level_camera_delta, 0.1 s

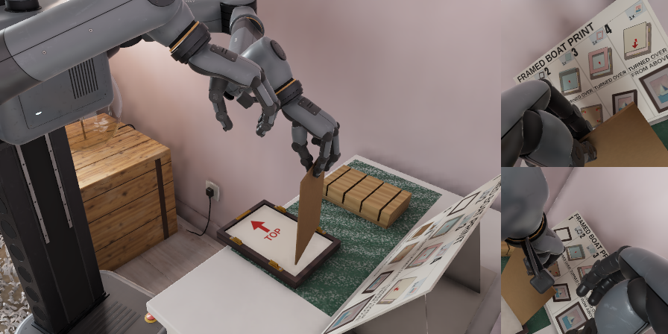R -4 299 617, 12 99 0, 99 -12 -11, 40, tips 17 19 124, 26 75 125, 6 75 125, -15 76 121. L 130 429 686, 9 100 -4, -88 10 46, 0, tips 16 -40 123, 24 -54 125, 6 -54 124, -13 -42 57. Base. Camera 666, 1 53 85, 100 -2 0

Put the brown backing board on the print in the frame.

R500500500500500500501t500500500i500500500m500500500r500500500 L498502499500500500500t506465480i498521490m500516490r500501500
